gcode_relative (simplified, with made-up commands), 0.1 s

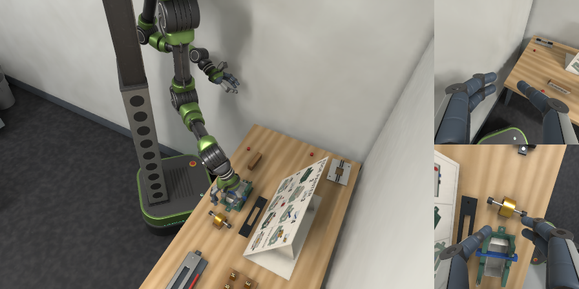R 145 -609 116, -15 -12 -98, -89 45 8, 50, tips 0 -34 146, 12 33 147, -12 33 147. L 357 -59 239, 77 -27 -57, -33 -94 0, 34, tips 0 26 145, 12 -25 147, -12 -25 147. Base. Camera -84 -1281 1229, 19 65 -74, 96 -27 1

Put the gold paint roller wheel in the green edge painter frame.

T1 G91 G1 X-3.0 Y-3.4 Z0.0 A0.7 B-1.1 C-3.9 S50.0
T2 G91 G1 X0.0 Y0.0 Z0.0 A0.0 B0.0 C0.0 S34.3
